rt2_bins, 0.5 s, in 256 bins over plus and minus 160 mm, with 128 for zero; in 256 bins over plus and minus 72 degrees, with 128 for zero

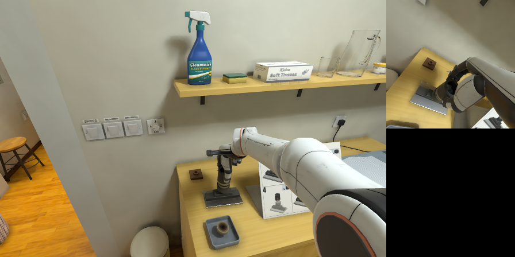R 652 160 1042, 0 0 -100, 97 24 0, 50, tips 21 31 176, 34 102 178, 9 102 178, -14 61 79, -31 59 72. Base. Camera 31 176 1599, 86 18 -48, 20 -98 0

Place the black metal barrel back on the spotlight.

0 128 128 118 128 128 128 189 128 128 128 128 128 128 128 128 128 128 128 128 128 128 128 128 128 128
